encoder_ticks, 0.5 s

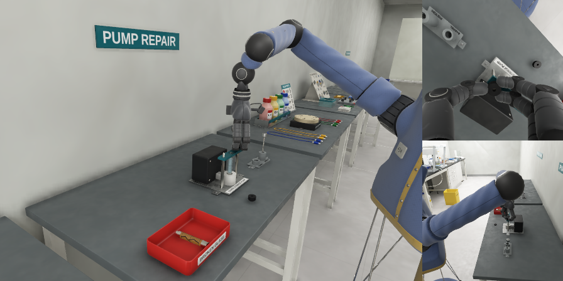R joints 126 28 -110 110 -77 29 71, 693 -88 947, 0 0 -100, -15 99 0, 12, tips 0 -19 158, 15 16 159, -15 16 159. Torso joints 465. Camera 715 891 1289, 7 -95 -31, -99 -9 4
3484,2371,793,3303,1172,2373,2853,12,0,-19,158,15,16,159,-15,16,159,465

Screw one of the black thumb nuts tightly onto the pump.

3486,2372,793,3308,1173,2372,3456,0,0,-1,147,15,2,151,-15,0,151,465
